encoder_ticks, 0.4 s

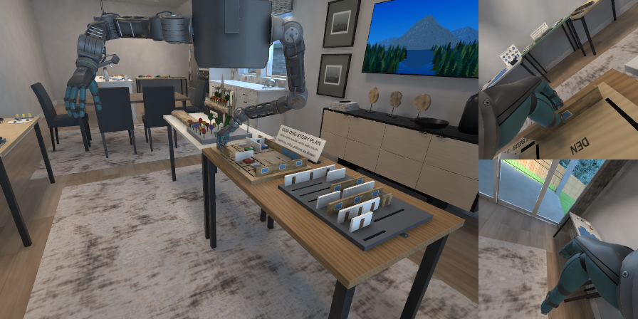R joints 78 110 -97 128 -116 39 -151, 391 -471 1207, 0 0 -100, 100 -1 0, 96, tips 15 -12 123, 21 106 124, 4 106 125, -13 107 122. L joints -19 22 -108 86 -67 -53 71, -199 -56 884, 3 -6 -100, -41 91 -6, 4, tips 15 -36 125, 24 -55 126, 7 -54 126, -10 -44 56. Torso joints 618. Base. Camera 1227 17 1366, -93 2 -37, 1 100 2
2938,3301,949,3502,733,2496,333,96,15,-12,123,21,106,124,4,106,125,-13,107,122,1827,2298,816,3027,1290,1447,2851,4,15,-36,125,24,-55,126,7,-54,126,-10,-44,56,618,0,0,2048

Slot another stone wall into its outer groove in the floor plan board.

2938,3301,949,3502,733,2496,333,96,15,-12,123,21,106,124,4,106,125,-13,107,122,1827,2298,816,3028,1291,1448,2850,27,15,-22,124,25,-70,126,7,-71,125,-10,-43,59,618,0,0,2048
